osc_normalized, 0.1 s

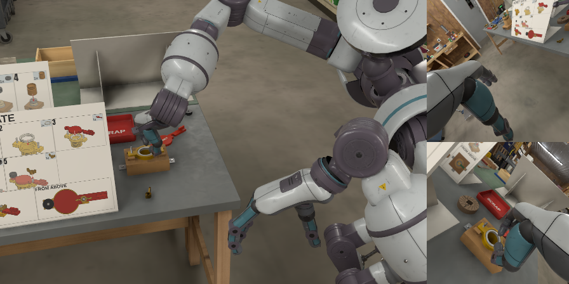R 781 -96 69, -1 -14 -99, 49 -87 12, 8, tips 24 38 133, 26 78 135, 9 54 93. L 481 497 264, 0 0 -100, -100 0 0, 119, tips 21 14 152, 30 -130 154, 6 -130 154. Base. Camera 606 1170 925, -1 -83 -55, -100 1 0

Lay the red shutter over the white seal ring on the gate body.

[-0.041, -0.124, 0.048, 0.022, -0.004, 0.063, 0.64, 0.000, -0.017, -0.003, -0.003, 0.019, -0.004, 0.000, 0.000, 0.000, 0.000, 0.000, 0.000, 0.000, 0.000, 0.000, -1.00, 0.000, 0.000, 0.000, 0.000, 0.000, 0.000, 0.000, 0.000, 0.000, 0.000, 0.000, 0.000]
